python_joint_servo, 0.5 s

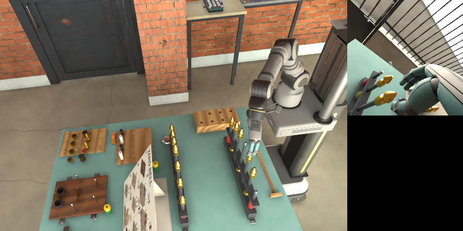R joints -19 28 37 69 -6 46 -23, 433 431 283, 12 7 -99, 34 94 11, 33, tips 12 17 104, 20 62 105, 6 62 105. Torso joints 549. Base. Camera 735 959 1070, -4 -68 -73, -99 12 -5
arm.servo_j([-0.340, 0.497, 0.640, 1.196, -0.100, 0.794, -0.402])
arm.gripper.move(0.033)
arm.move_thumb(0.012, 0.017, 0.104)
arm.move_index(0.020, 0.062, 0.105)
arm.move_middle(0.006, 0.062, 0.105)
torso.move(0.549)
base.move(0.000, 0.000, 0.000)

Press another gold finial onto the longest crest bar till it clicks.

arm.servo_j([-0.380, 0.512, 0.632, 1.050, -0.117, 0.919, -0.385])
arm.move_thumb(0.013, 0.016, 0.104)
arm.move_index(0.020, 0.063, 0.105)
